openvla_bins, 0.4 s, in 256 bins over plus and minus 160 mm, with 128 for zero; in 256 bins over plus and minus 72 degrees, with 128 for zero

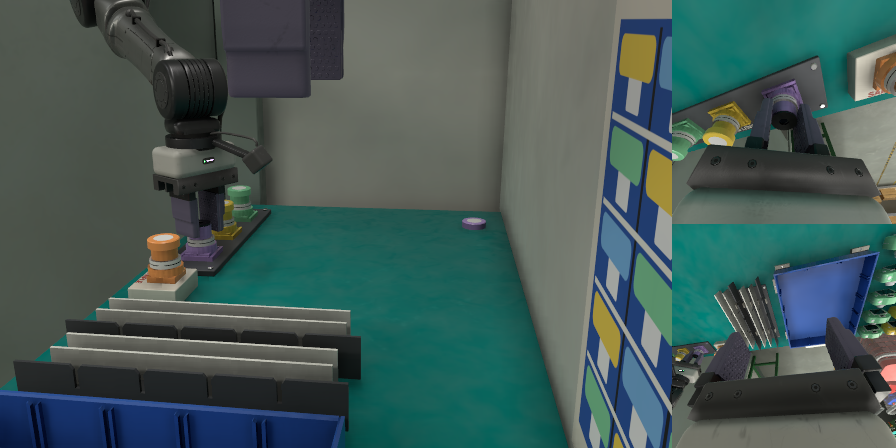R -23 -86 366, 1 96 29, -16 29 -95, 94. L -178 -1 881, 1 96 29, -66 22 -72, 28. Base. Camera 302, -1 -96 -29

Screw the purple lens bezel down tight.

128 128 128 128 128 128 255 129 128 128 127 52 105 115 128 128 128
